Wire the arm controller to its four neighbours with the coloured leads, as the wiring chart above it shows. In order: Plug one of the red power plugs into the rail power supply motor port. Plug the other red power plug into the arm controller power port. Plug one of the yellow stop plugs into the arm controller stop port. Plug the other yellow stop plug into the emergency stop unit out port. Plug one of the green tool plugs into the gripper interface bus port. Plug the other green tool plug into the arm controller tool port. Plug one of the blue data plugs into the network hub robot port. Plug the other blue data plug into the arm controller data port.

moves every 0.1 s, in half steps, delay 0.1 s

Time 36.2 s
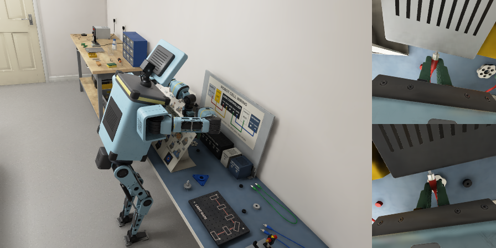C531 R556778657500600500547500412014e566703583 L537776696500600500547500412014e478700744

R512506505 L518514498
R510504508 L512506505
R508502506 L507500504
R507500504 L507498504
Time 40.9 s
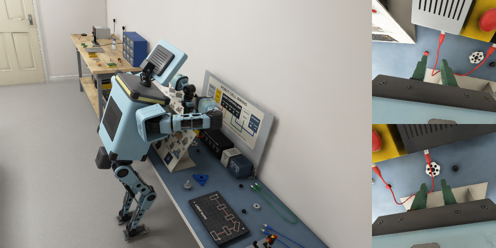C531 R552755654500600500547500412031e565690579 L532754697500600500547500412031e474689747

B498521512
B498525514
B498528515
B497531517
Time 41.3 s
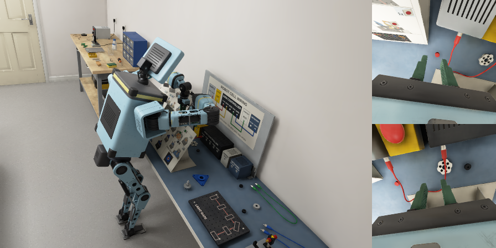C531 R546755665500600500551500414031e562690591 L524754707500600500551500414031e465689755

B497533519
B497535520
B496537521
B496538521
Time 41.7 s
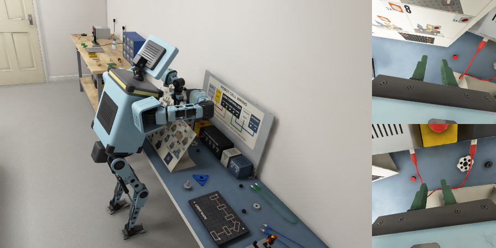C531 R535755683500600500555500417031e555690609 L511754723500600500555500417031e449689768

B496538522
B496538522
B497537521
B497536520
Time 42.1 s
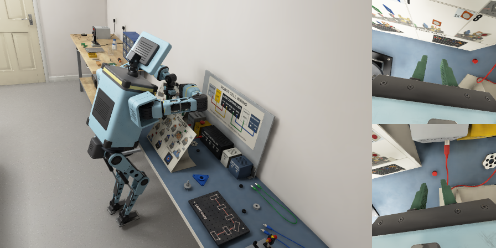C531 R522755702500600500561500420031e546690630 L495754741500600500561500420031e430689782

R502500500 B497535520
B497532518
B497529516
B497526515
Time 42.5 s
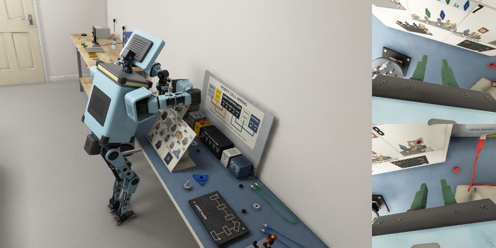C531 R508755720500600499565499424031e537690648 L479755757500600500565500424031e412689793

B498523514
B499519511
B499515508
B499511506
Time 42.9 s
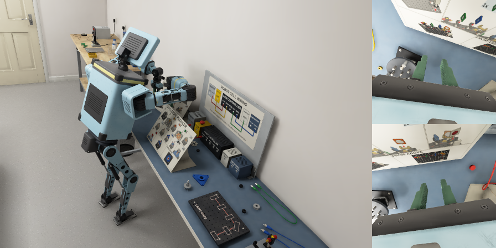C531 R498755730500600499568499427031e530690661 L468754766500600500568500427031e400689800

B499506504
B500503502
B501503502
B501507504
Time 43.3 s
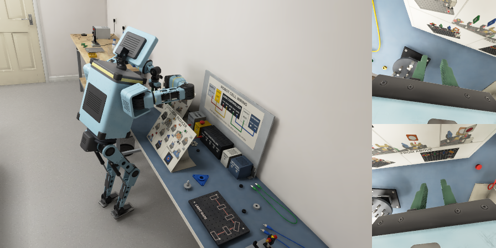C531 R495755734500600500569499428031e528690664 L465754769500600500569500428031e396689802

B502512506
B503517509
B504521512
B505525515
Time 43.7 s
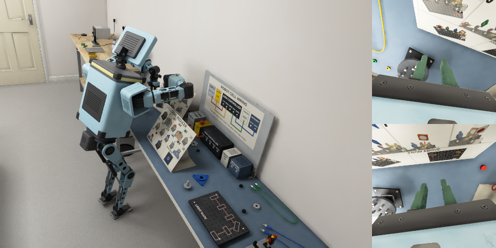C531 R492755739500600500570500429031e526690670 L461754774500600500570500429031e391689806

B505528516
B506530517
B506533519
B506535521
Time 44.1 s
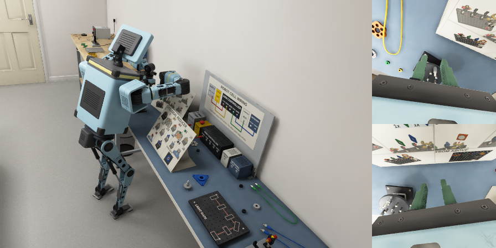C531 R482755753500600500574500432031e519690686 L449754787500600500574500432031e378689815

B507537522
B507538522
B507539522
B507538522
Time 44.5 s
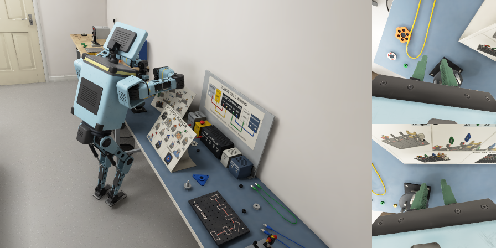C531 R468755772500600500578500437031e509690707 L433754803500600500578500437031e360689827

B507537521
B506535521
B506534520
B506532518
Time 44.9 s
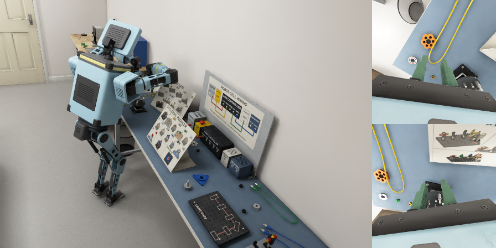C531 R452755790500600500582500442031e497690728 L415755819500600500582500442031e341689837

B506529517
B505526515
B504522513
B503518511
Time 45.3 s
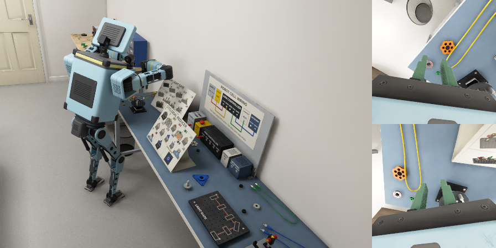C531 R439755803500600499585499447031e487690744 L400755830500600500585500447031e326689845

B502514509
B502510505
B501506503
hold
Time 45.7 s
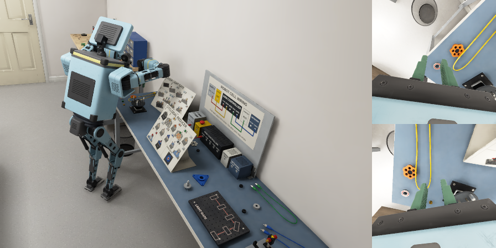C531 R432755809500600500586499449031e482690751 L392754835500600500586500449031e317689848

hold
hold
hold
hold
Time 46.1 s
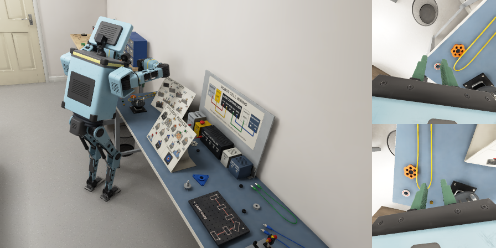C531 R431755810500600500586500449031e481690752 L392754835500600500586500449031e317689849

R527514528500508500500 L462486513
R555528557500514500500 L424472527
R564536569500516500500 L406466535
R564534569500518500500 L405466533
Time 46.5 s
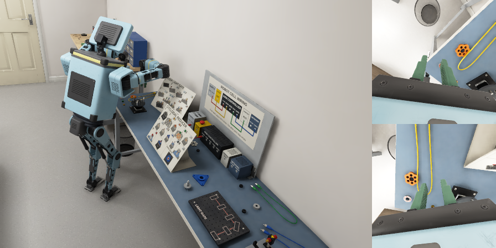C531 R437758816500600500583500445031e481693753 L384751838500600500586500449031e308688849

R566534568502518500500e480520528 L407466533
R566534568502518500500 L409466530
R566534568501516498500 L409466532e410492477
R564534567501516498500 L415468531498498500500e420494474
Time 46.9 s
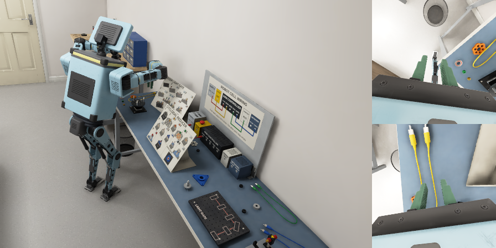C531 R451765830500600500575500434031e477698759 L364744845501600501586500449031e287687847

R559530564502516500500 L445480520
R555528559502516500500
R544522545502512500500 L500500500
hold
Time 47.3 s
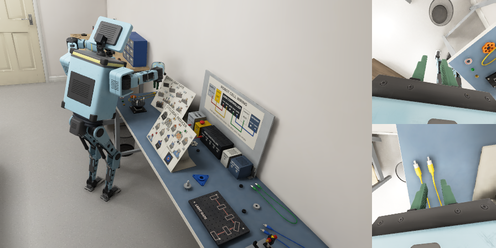C531 R463772844499600500567500426031e467705768 L352740850501600500586499450031e275686843

R503502505
hold
hold
R496536501500496498500
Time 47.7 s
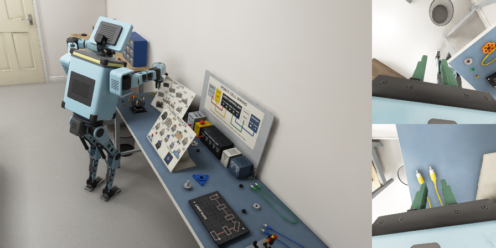C531 R466773846500600500565500424031e464706770 L352740850501600500586500450031e275686843

R492570502500492498500
R492570500
R498548500500498500500
R498538500
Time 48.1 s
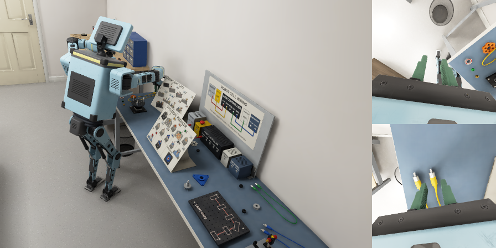C531 R465784847500600500568500427031e461713771 L352740850500600500586500450031e276686843

R498536500
R500522502
hold
hold
